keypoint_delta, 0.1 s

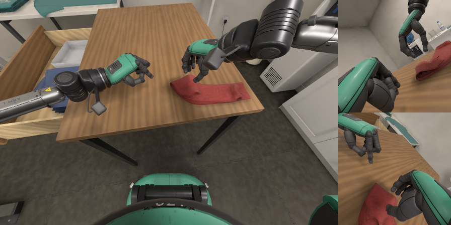R 73 269 305, -10 99 13, -56 -17 81, 30, tips 15 24 124, 21 69 125, 4 69 126, -13 69 122, -28 71 110. L -68 294 323, 58 70 41, -57 71 -41, 0, tips 21 -44 81, 17 -48 125, 6 -44 74, -10 -40 66, -22 -39 60. Base. Head 0 46. Camera 1184, 0 86 51, 100 0 0

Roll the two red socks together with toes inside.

R487499519512499484512507485t500500500i500500500m500500500r500500500l500500500 L500500500t500500500i500500500m500501500r500500500l500500500 B500500500 E500499
